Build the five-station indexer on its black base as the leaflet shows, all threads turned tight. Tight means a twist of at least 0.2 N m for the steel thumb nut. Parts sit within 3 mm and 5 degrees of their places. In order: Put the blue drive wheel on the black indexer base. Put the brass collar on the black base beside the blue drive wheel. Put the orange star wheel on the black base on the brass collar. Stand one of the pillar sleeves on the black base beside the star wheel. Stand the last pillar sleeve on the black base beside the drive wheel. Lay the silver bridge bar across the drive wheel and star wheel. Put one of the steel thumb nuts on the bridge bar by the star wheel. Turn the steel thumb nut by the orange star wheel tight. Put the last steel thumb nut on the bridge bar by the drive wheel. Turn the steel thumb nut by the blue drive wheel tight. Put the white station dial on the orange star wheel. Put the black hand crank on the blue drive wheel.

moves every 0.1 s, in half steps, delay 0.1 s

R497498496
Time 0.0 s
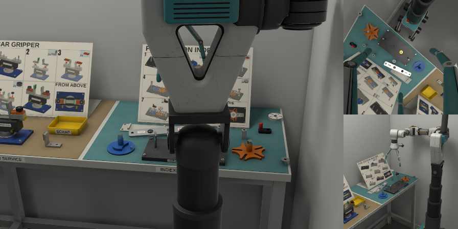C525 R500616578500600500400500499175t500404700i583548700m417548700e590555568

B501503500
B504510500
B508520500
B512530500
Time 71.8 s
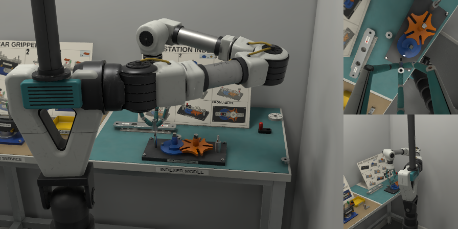C525 R483663581500600500484500401012t500489699i510506699m488507699e564604549

R499500497496500504500
R503502499493500510500
R502504501
R500504500
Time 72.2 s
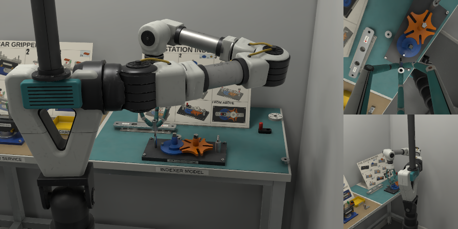C525 R484664581496600498484497401012t500489699i510506699m488507699e565604546

R498506499
R496508498
R497510496
R497510496
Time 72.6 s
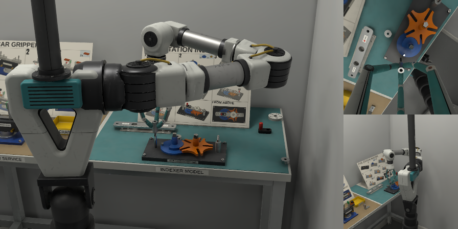C525 R484665581495600497484496401012t500489699i510506699m488507699e566605546

hold
R498502499
hold
hold
R498510499
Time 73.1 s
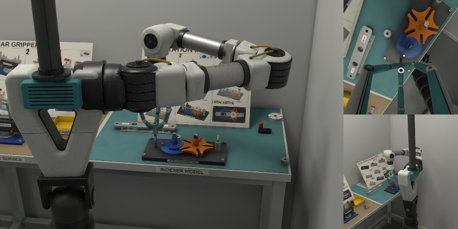C525 R484666581495600497484496401012t500489699i510506699m488507699e566605546

R496526498
R496544498
R497554496t499509498
R498558499
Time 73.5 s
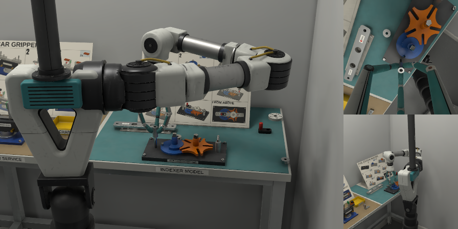C525 R483670581496600497484496401012t500489699i510506699m488507699e566606545

R497554496
R498542499
R497528496
R497514496
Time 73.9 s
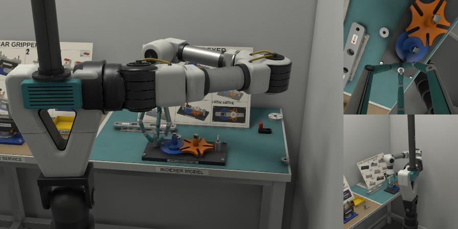C525 R484679581496600497484496401012t500489700i510506699m488507699e566609545

hold
R498502499
R498500499
hold
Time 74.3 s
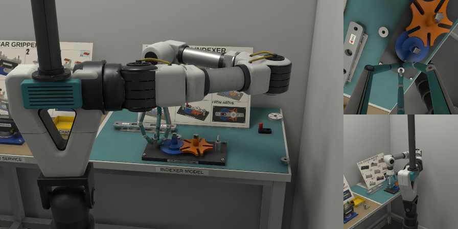C525 R484680581495600497484496401012t500489700i510506699m488507699e566609544

hold
Rt500504498i494497498m508496497
Rt500499500i500500501m500500501
Ri501500500m499500500
Rt500498500i501501500m499501500
Rt500498500i501501499m499501499
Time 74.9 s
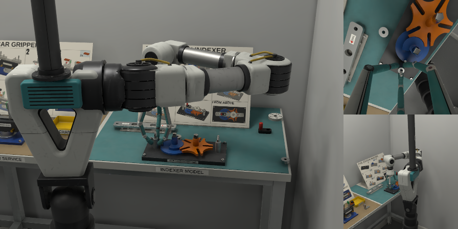C525 R484680581495600497484496401015t500488700i512507700m486508700e566609544

Rt500497500i502501500m498501500
Rt500492500i506504500m494503500
Ri506503500
Rt500495500m498501500
hold
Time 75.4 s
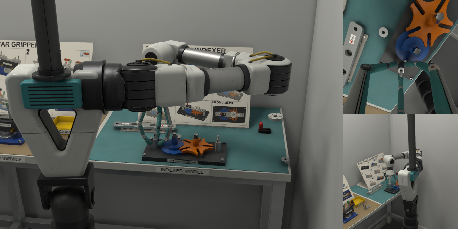C525 R484680581495600497484496401030t500479699i517511699m481511700e566609544

R496488498t500495500i505502500m497502500
R496470498t500489500i509505500m491505500
R496442498t500485500i513507500m487508500
R496412498i510506500
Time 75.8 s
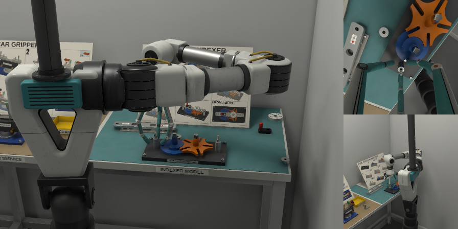C525 R484678581496600497484496401045t500471700i524514699m475514700e566609544

R496402503
R493412514
R485444539501500498500m499500500e484482537
R473482573502498496500
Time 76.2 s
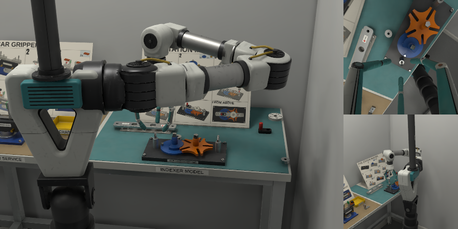C525 R483665582495600497484497401062t500463700i532519699m468519700e565606546

R462516604
R455540627503498495500
R453556635503498495500
R453564635505498494500
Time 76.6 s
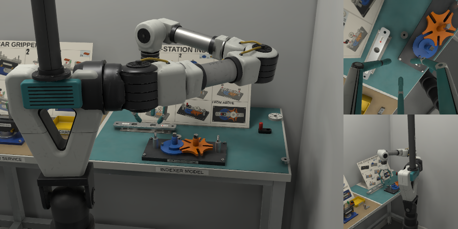C525 R478667598497600497485497401062t500463700i532519699m468519700e559606559

R459564618e444522573
R467558593
R478542563505500498500
R489524532
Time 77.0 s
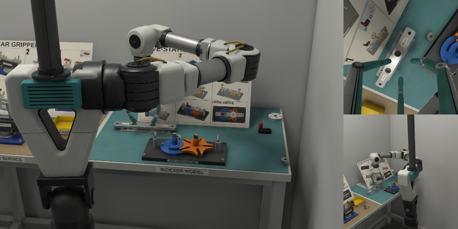C525 R472677617500600499485499401062t500463700i532519699m468519700e548610573

hold
hold
R498500499
hold
hold
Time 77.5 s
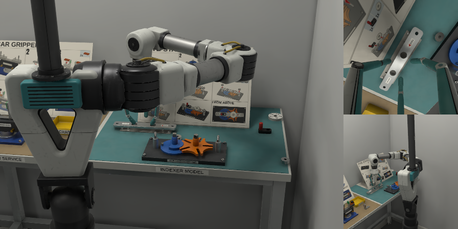C525 R471679619500600500485500401062t500463700i532519699m468519700e548611574

R498508499
R498518499
R498530499
R498534499t500503500i498499500m503498500
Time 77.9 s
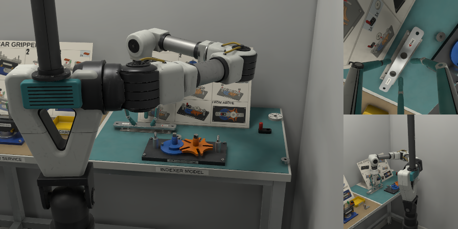C525 R471681619500600500485500401062t500463700i532519699m468519700e548611574

R496530498t500508500i493496500m508496500
R496522498t500502500i499499500m501499500
Rt500505499i493496499m507496498
Rt500509498i489493497m511493497
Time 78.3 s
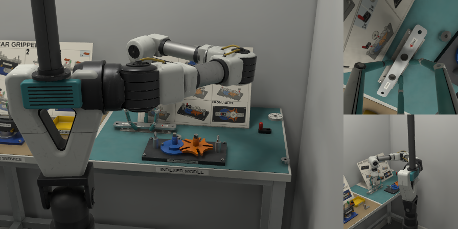C525 R471685619500600500485500401053t500468700i529517699m472516700e547613574

Rt500510498i488493497m512493497
Rt500508498
Rt500510498i496494499m504494499
hold
Rt500509499i498493500m502493500
Rt500508499m502493499
hold
R498500499
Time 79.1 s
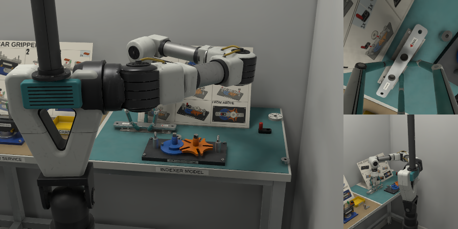C525 R471686619500600500485500401039t500471699i520514699m480513698e547614574

hold
Rt500509498i499493499m501492499
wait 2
R500478496
R505458489
R528432462i500493499m501493499
R552418430
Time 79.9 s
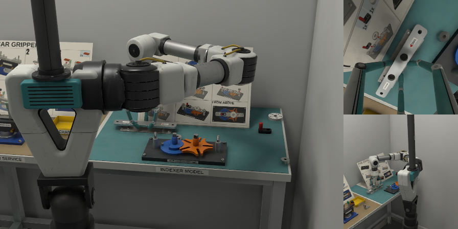C525 R472682618500600500485500401039t500470699i521513699m480513699e549612572

R580416397
R598424374
R609436362
R611446356
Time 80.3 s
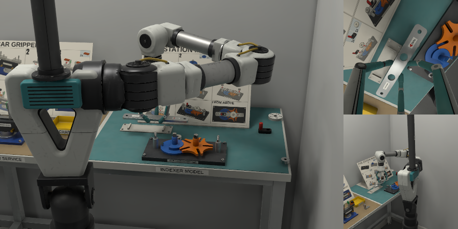C525 R484671604500600501485501401039t500470699i521513699m480513699e558608561

R612462355
R607476361
R586496384
R560510414498502499500
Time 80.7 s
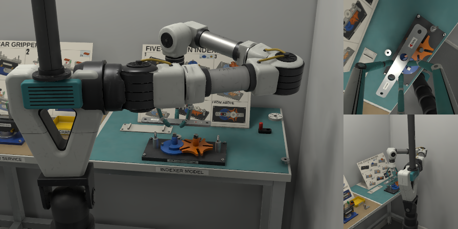C525 R502666583500600501485501401039t500470699i521513699m480513699e570604532

R534512450
hold
R505502489498500499500
hold
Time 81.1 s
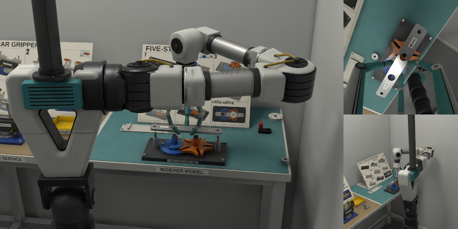C525 R508668574500600501485500401039t500470699i521513699m480513699e573602514

hold
hold
R496498498498500499500
R496502498496500498500
R496506500
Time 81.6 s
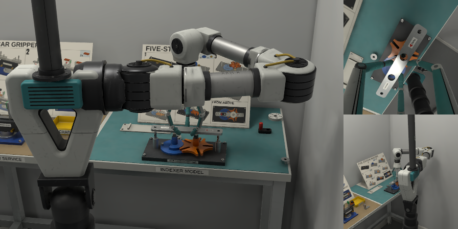C525 R508668574500600499485499401039t500470699i521513699m480513699e573602515

R498510499
R498510499
R497510496
R496508498
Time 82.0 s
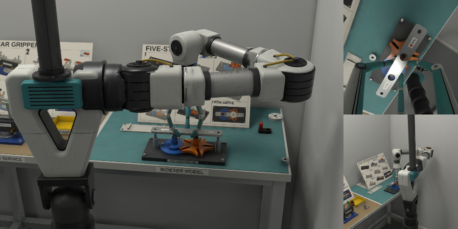C525 R508670574501600498485498401039t500470699i521513699m480513699e573602515

R496508498
hold
hold
hold
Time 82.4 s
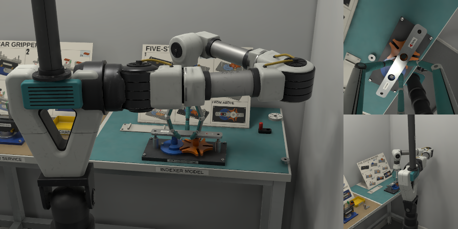C525 R508671574500600498485498401039t500470699i521513699m480513699e573602515

hold
R496504498
R496508498
R498510499
R498508499
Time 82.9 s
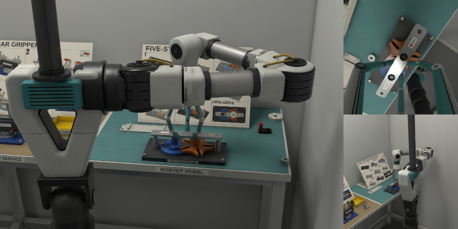C525 R508672574501600498485498401039t500470699i521513699m480513699e573602515

R498506499
R497504496
R497506496
R497508496
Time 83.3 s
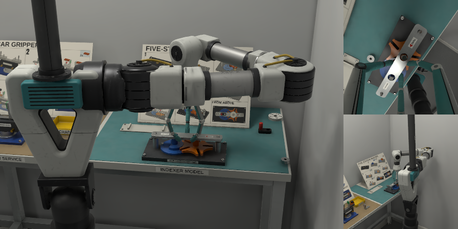C525 R508674574500600498485498401039t500470699i521513699m480513699e573602515

R496510498
R498510499
hold
hold
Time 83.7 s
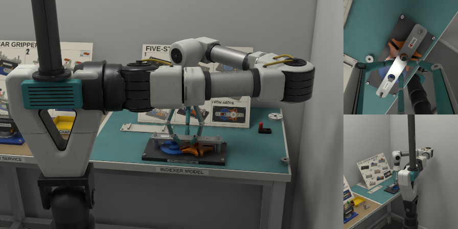C525 R508676574501600498485498401039t500470699i521513699m480513699e573602515

hold
R496500498t500508498i500495499m500495499
R496498498t500503500i500498500m500498500
Rt500499500i501500500m499500500
Rt500499500i501501500m499501500
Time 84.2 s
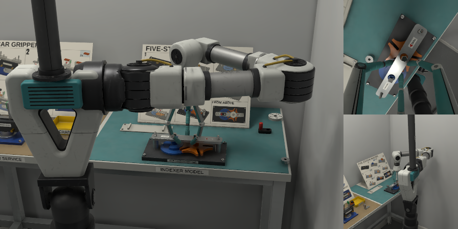C525 R508676574501600498485499401040t500470699i521513699m480513699e573602515

Rt500498500i502501500m498501500
Rt500498500i503501500m497501500
Rt500495500i507503500m493503500
Rt500496500m493503501
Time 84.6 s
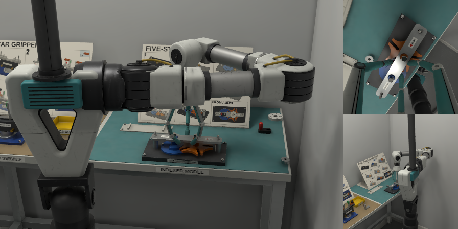C525 R508676574501600498485499401046t500467699i523515699m477514699e573602515

Rt500499500i505502501m494502501
hold
R498494499
R498480499i501500500
